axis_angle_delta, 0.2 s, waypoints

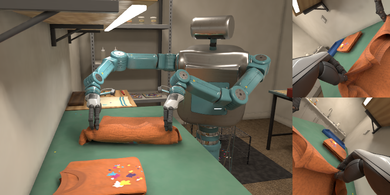R 695 -408 78, 28 13 -95, 87 38 31, 0, tips 17 36 125, 22 51 126, 3 49 125. L 617 -131 78, 21 0 -98, -98 -1 -21, 0, tips 15 -37 125, 21 -52 126, 5 -49 125. Base. Camera 1477 48 414, -93 -29 -24, -30 95 0

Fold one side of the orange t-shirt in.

right position: -0.5 -0.2 0.0; thumb: 0.3 3.3 -1.5; index: -0.3 -2.2 -1.1; middle: 0.2 -0.8 -0.4
left position: -0.7 -0.1 0.0; rotation: 0.51 0.86 -0.04 0.1; thumb: 0.4 -3.1 -1.5; index: -0.1 2.0 -1.0; middle: 0.0 1.0 -0.6
base: 0.4 0.1 0.0
